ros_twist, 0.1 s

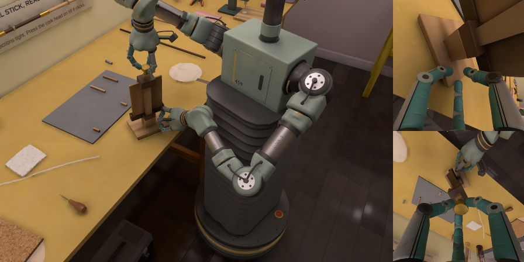R 371 -237 328, -3 -14 -99, 93 35 -7, 25, tips 0 -16 146, 20 12 147, -19 11 146. L 319 -239 40, 8 -82 -57, 5 -57 82, 24, tips 0 20 147, 18 -10 147, -17 -10 147. Base. Camera 862 523 921, -48 -51 -71, -72 69 0

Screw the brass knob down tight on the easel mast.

right_twist: {linear: {x: 0.008, y: -0.006, z: 0.001}, angular: {x: 0.06, y: 0.07, z: 0.79}}
right_gripper: {position: 0.028}
right_thumb: {thumb_x: 0.000, thumb_y: -0.013, thumb_z: 0.001}
right_index: {index_x: 0.012, index_y: 0.001, index_z: 0.001}
right_middle: {middle_x: -0.014, middle_y: 0.011, middle_z: 0.001}
left_twist: {linear: {x: 0.000, y: 0.000, z: 0.000}, angular: {x: 0.00, y: 0.00, z: 0.00}}
left_gripper: {position: 0.029}
left_thumb: {thumb_x: 0.000, thumb_y: 0.000, thumb_z: 0.000}
left_index: {index_x: 0.000, index_y: 0.000, index_z: 0.000}
left_middle: {middle_x: 0.000, middle_y: 0.000, middle_z: 0.000}
cmd_vel: {linear: {x: 0.000, y: 0.000}, angular: {z: 0.00}}
